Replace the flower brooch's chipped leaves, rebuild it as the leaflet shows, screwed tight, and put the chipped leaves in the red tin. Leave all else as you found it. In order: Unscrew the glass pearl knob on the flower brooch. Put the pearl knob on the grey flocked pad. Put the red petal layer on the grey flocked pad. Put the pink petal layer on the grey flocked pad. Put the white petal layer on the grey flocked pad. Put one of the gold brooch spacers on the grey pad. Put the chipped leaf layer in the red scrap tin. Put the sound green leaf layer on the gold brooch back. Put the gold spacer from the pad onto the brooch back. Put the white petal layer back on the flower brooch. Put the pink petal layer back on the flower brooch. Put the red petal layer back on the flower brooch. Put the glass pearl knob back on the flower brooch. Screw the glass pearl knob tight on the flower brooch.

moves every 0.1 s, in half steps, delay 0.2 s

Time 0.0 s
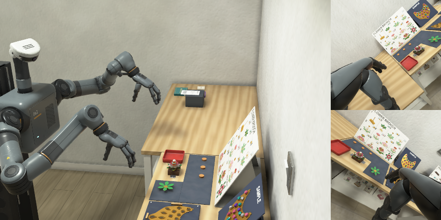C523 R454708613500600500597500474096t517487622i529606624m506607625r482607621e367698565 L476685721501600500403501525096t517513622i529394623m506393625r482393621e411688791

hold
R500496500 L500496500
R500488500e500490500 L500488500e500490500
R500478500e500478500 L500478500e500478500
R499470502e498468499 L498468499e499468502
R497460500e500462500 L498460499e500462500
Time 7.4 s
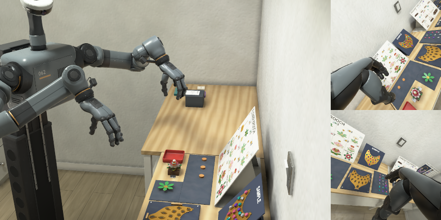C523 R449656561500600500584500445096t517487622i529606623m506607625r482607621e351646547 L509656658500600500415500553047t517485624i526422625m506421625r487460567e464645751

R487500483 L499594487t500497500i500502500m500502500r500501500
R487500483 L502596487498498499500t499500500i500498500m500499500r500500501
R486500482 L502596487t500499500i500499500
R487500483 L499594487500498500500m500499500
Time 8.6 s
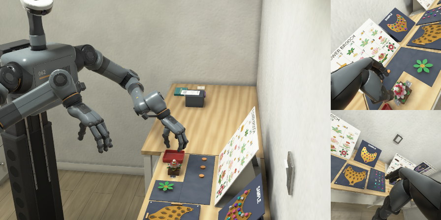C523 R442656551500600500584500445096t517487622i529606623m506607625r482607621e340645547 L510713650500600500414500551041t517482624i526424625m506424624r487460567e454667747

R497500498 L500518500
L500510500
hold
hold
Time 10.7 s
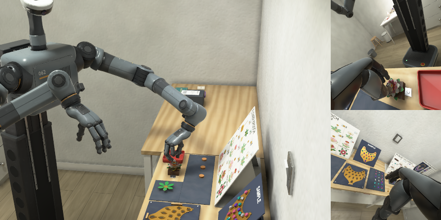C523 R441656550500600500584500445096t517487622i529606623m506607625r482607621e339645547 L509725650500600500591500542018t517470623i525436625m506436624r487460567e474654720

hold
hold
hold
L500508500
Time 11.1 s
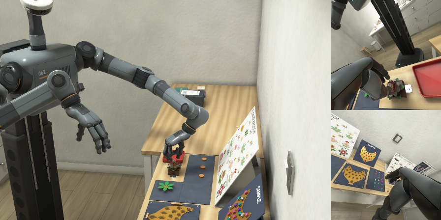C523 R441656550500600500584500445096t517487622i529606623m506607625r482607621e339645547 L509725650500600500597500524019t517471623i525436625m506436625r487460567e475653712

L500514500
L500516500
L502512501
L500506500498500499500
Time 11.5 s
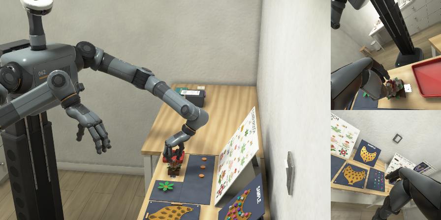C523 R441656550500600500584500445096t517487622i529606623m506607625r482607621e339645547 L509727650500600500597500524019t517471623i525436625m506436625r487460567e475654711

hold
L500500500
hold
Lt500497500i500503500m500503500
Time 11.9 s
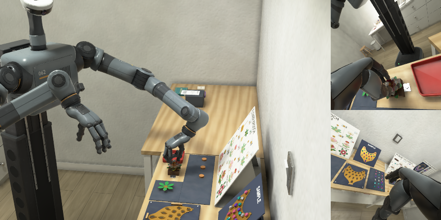C523 R441656550500600500584500445096t517487622i529606623m506607625r482607621e339645547 L510728650500600500597500525019t517471623i525436625m506436625r487460567e474654711

Lt500495500i499506500m500505500
Lt500495500m500505500
Lt500495500i499506500m500506500
Lt500496500i499506500m500506500
Lt500498500i499506500m500506500
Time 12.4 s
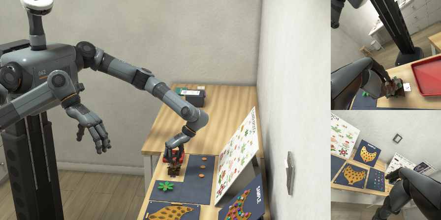C523 R441656550500600500584500445096t517487622i529606623m506607625r482607621e339645547 L510728650500600500597500524010t517467624i525440625m506440625r487460567e474654711

Lt501497499i500502499m500501499
Lt501491497i500503498m500502498r500500498
Lt502485495i500505497m500504497r500500497
hold
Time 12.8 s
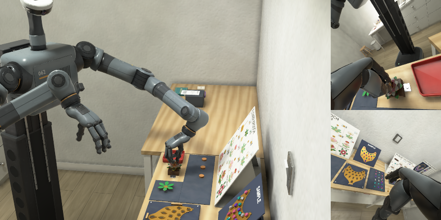C523 R441656550500600500584500445096t517487622i529606623m506607625r482607621e339645547 L509728650500600500597500524006t516467624i524445626m506444626r487460567e474654711

L500500500500496500500i499507498m500507497r500500497
L500500500500472500500r500500497
L498500499501444498500e495500558
L499500502501414498500r500500497
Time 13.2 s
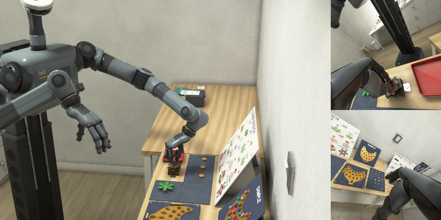C523 R441656550500600500584500445096t517487622i529606623m506607625r482607621e339645547 L510728650500600500597500526004t517464623i524444625m506443625r487460564e474655711

L499500502500394500500
L499500502498390499500
L499500502498394499500r500499497
L499500502498402499500
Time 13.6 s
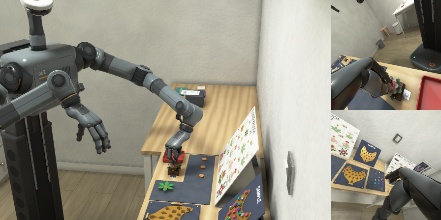C523 R441656550500600500584500445096t517487622i529606623m506607625r482607621e339645547 L509728650500600501565499576003t517464623i524445625m506444624r487460560e471655729

L498500499498410499500e466500557
L497500498498414499500e451540541
R500500500 L498498499500412497500r500498499e440568526
L500498500501410498500
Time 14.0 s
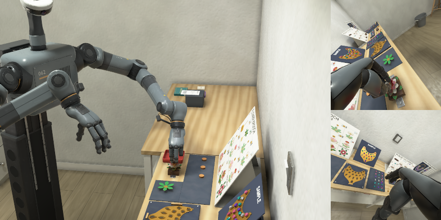C523 R441656550500600500584500445096t517487622i529606623m506607625r482607621e339645547 L509727650500600501495499600003t517464623i524445625m506444624r487459557e464654745

L500498497501406498500
L501500496502394497500
L502500497502384497500
L503500500502380497500
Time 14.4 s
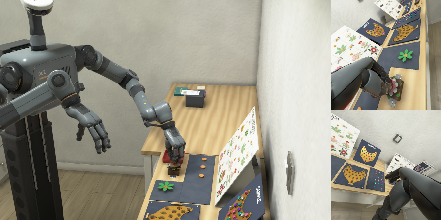C523 R441656550500600500584500445096t517487622i529606623m506607625r482607621e339645547 L509727650498600500433499574002t517464623i524445625m506444624r486457556e451669747

L503500500502382497500
L501500498504382498500
L501500498504382498500
L501500498504382498500e500506370
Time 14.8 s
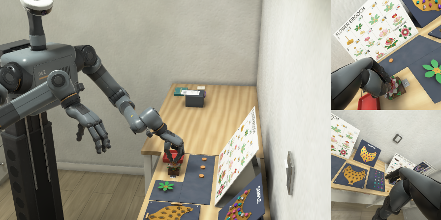C523 R441656550500600500584500445096t517487622i529606623m506607625r482607621e339645547 L510727650499600499400499495002t517463623i524445625m506444624r486457556e442686729

L500500500506390499500
L500498500504410501500e498488390
L501496498503424500500e470486380
L500496500503428500500e460474370
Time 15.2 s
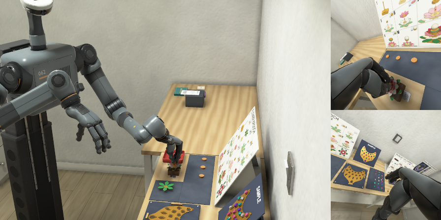C523 R441656550500600500584500445096t517487622i529606623m506607625r482607621e339645547 L510727650500600499440499420002t517463623i524445625m506444624r486457556e441689702

L493500500502432501500e474458382
L492504497502442501500e493454411
L495504496504466501500e501470451
hold
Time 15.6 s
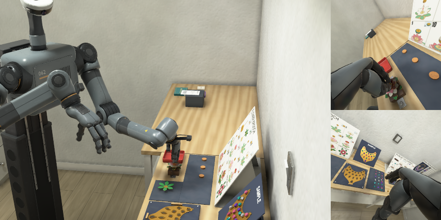C523 R441656550500600500584500445096t517487622i529606623m506607625r482607621e339645547 L511727650500600498492498400001t517463623i524446625m506444625r486457556e435683677

L496500499
Lt500493498i500504499m500505498
L498500499
hold
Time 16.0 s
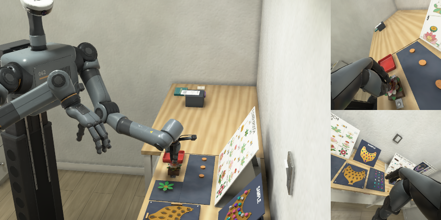C523 R441656550500600500584500445096t517487622i529606623m506607625r482607621e339645547 L510727650500600500507500400001t517463623i524446625m506444625r486457556e435680670

Li500504498
Lt501493498i500503498m500504498
Lt500497499i500501499m500502499
L500498500t500501500i500500501m500499500
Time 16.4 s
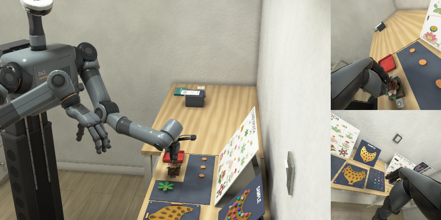C523 R441656550500600500584500445096t517487622i529606623m506607625r482607621e339645547 L510727650500600500507500400002t516463623i524446625m506444625r486457556e435680670

L500498500500514500500i500499501m500499500
L502498501500532500500t500502500i500498500m500498500e493524534
L503498502498560499500t500502500i500497500m500498500e496546578
L500500503499592502500t500505500i501495500m500495500e493556613
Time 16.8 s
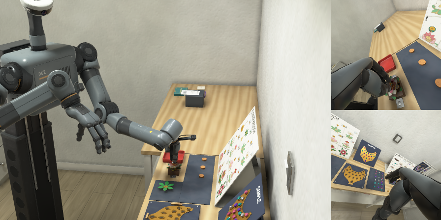C523 R441656550500600500584500445096t517487622i529606623m506607625r482607621e339645547 L510727650500600500502500400004t516464623i524445625m506443625r486457556e435680671

L494502501499608502500t500506500i501492500m500494500r500501504
L494500498499612502500t501504501r500503506e482536620
L497498498499612502500r500501506e498520629
L496498499499612502500r500501505
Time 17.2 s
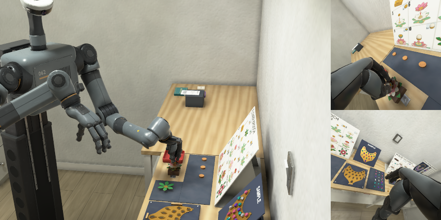C523 R441656550500600500584500445096t517487622i529606623m506607625r482607621e339645547 L510727650500600500443500418013t516469623i525440625m506438625r486457557e432691692

L497498500499612502500r500501505
L499498502497612500500
L499498502496610502500
L500496503496610502500
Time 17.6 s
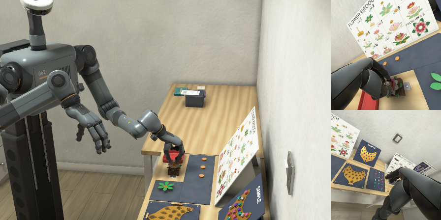C523 R441656550500600500584500445096t517487622i529606623m506607625r482607621e339645547 L509727649499600501401500489019t517471624i525436625m506436625r487459564e431693718

L503496502496610502500e557438588
L505496504497610500500
L505496504496610502500
L505496504496608502500e577428513
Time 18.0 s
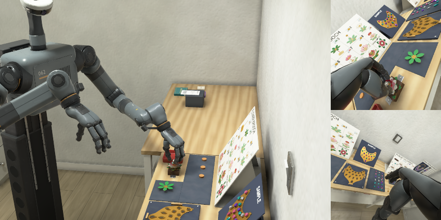C523 R441656550500600500584500445096t517487622i529606623m506607625r482607621e339645547 L508727650499600502426498567018t517471624i525435625m506436625r487460566e439684739

L508494503496604502500
L507496500496604502500
L506494499496606502500
L504496498498610503500
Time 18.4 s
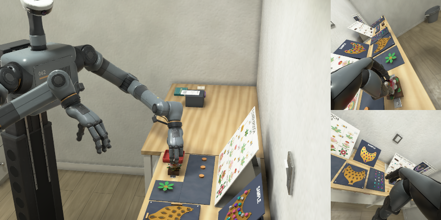C523 R441656550500600500584500445096t517487622i529606623m506607625r482607621e339645547 L508728650500600502500498600018t517471624i525435625m506436625r487460566e455669742

L507496497499612502500
L505494496499612502500
L504494498499590502500e534470409
L504498498500558500500
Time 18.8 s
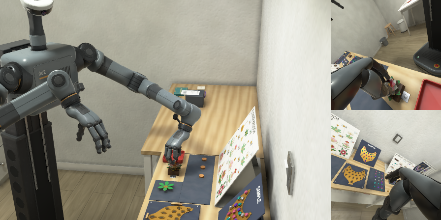C523 R441656550500600500584500445096t517487622i529606623m506607625r482607621e339645547 L509728651501600500574499567018t517471624i525435625m506436625r487460566e467664725

L503500500501528498500
L500500500502510501500
hold
L501498498500500500500
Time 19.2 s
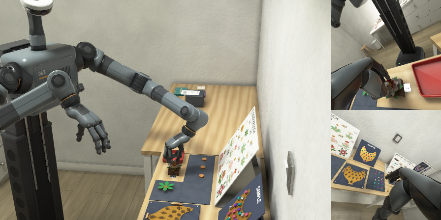C523 R441656550500600500584500445096t517487622i529606623m506607625r482607621e339645547 L509728650500600500597500525018t517471624i525435625m506436625r487460566e472659711

Lt500498500i500502500m500501500
Lt500493500i499506500m500506500
hold
Lt500493500i499506500m500506500
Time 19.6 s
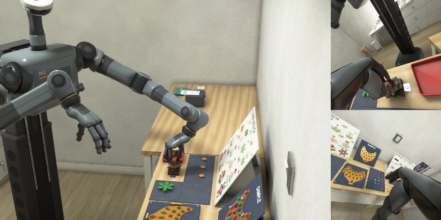C523 R441656550500600500584500445096t517487622i529606623m506607625r482607621e339645547 L510728650500600500597500524018t517470624i525436625m506436625r487460566e472659710

Lt500499499i499507499m500506499
Lt500497499i500502499m500502499
Lt501492498i500502499m500502499r500500499
Lt501489497i500502499m500502499r500500497
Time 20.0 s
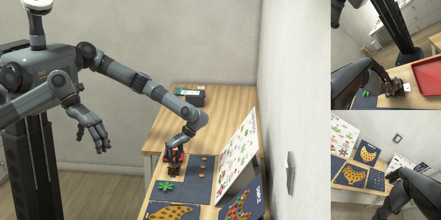C523 R441656550500600500584500445096t517487622i529606623m506607625r482607621e339645547 L510728650500600500597500525007t517465625i524442625m506442625r487460566e472659710

hold
L500500500500482500500m500503498r500500497
L500500500500456500500t501493498i500504499m500504498r500500497
L499500502501426498500
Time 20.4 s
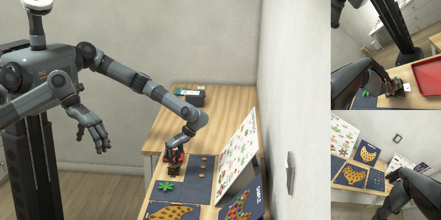C523 R441656550500600500584500445096t517487622i529606623m506607625r482607621e339645547 L510728650500600500597500525005t517464624i524442625m506442625r487460564e472659710

L497500500501400498500r500500497
L497500500498388499500
L497500500498384499500
L497498498498386499500r500499499
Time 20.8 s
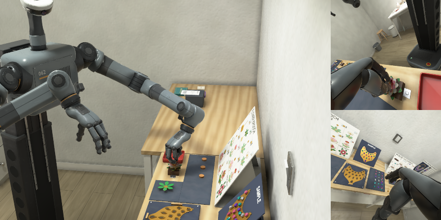C523 R441656550500600500584500445096t517487622i529606623m506607625r482607621e339645547 L510728650500600501571499571005t517464624i524442625m506442625r487460561e468663725

L497498498498394499500e435534559
L497498498500398497500
L498500496500396497500r500499499e428562507
L499498494500394497500
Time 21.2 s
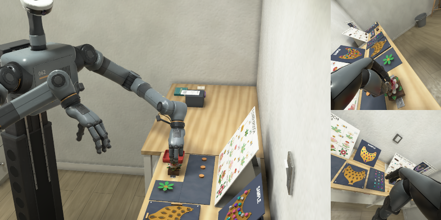C523 R441656550500600500584500445096t517487622i529606623m506607625r482607621e339645547 L509727650499600501494499600004t517463624i524443625m506442625r487459559e455668743

L500500497501388498500
L501500496502384497500
L501500496502382497500
L502500497502382497500
